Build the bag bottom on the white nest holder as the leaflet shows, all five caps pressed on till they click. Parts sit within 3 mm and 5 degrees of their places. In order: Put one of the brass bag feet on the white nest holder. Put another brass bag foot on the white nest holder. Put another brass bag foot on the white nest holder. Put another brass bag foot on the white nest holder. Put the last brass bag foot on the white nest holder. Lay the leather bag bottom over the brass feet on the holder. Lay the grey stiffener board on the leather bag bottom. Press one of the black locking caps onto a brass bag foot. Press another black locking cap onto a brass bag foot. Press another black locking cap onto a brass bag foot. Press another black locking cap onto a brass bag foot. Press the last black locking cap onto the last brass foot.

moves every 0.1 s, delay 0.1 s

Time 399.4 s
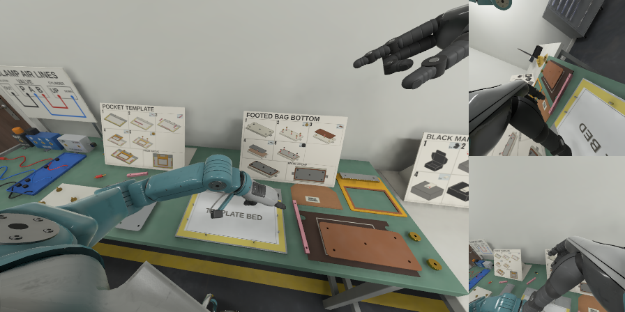C541 R551510315417555508512503599073t515488623i516605624m506546586e616539247 L524609324518594530403512520072t516512623i516394624m507456574e424588315 E528541

Rm500499495
hold
R501500500
R505501498
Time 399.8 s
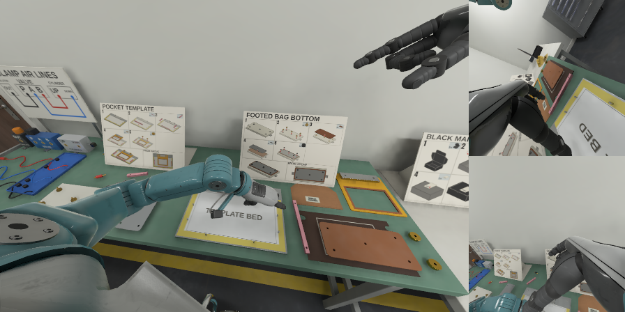C541 R551510315417555508512503599072t515488623i515605624m506544575e616539247 L524609324518594530403512520072t516512623i516394624m507456574e424588315 E528541

R513504494501500500500
R523508489503500500500e509516485
R533512484504500500500e512523477
R540516478504501499500e513526470
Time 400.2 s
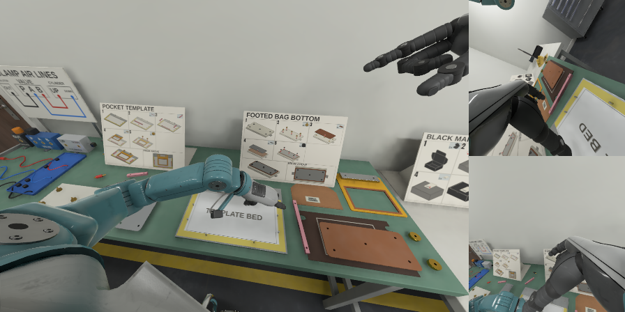C541 R558512312417555510512500599072t515488623i515605624m506544574e620544241 L524609324518594530403512520072t516512623i516394624m507456574e424588315 E528541

R545520472505501497500e514527462
R547524465505502494500e513526454
R547526460505502491500e511522448
R543527456504502489500e508517444
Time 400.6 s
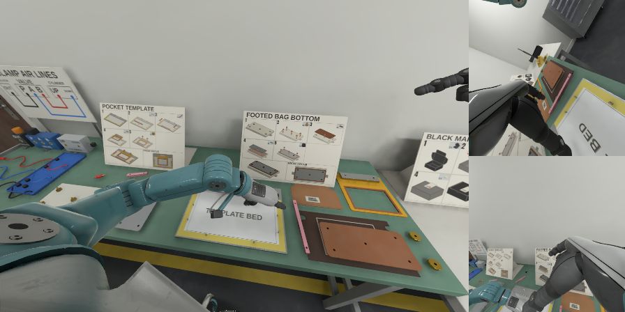C541 R578522300421559517515492599072t515488623i515605624m506544574e625555222 L524609324518594530403513520072t516512623i516394624m507456574e424588315 E528541

R535527455501501487500e505511445
R526526456498501486500e502504448
R518524459496500486500e500498452
R511522464494500488500e498494458
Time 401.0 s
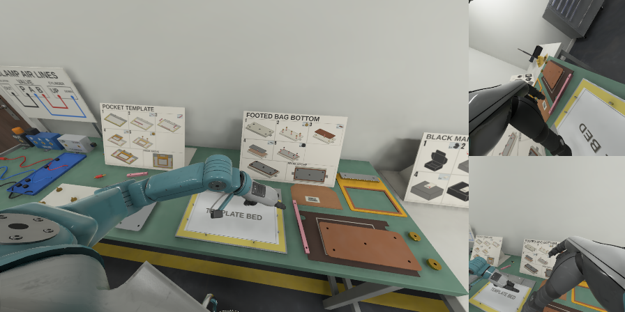C541 R591532283431570520516487598072t515488623i515605624m506544574e626558204 L524609324518594530403513520072t516512623i516394624m507456574e424588315 E528541

R505520471492500491500e497492466
R500518477492500493500e497491474
R499515482493499495500e497492480
R498511486494499496500e498492486
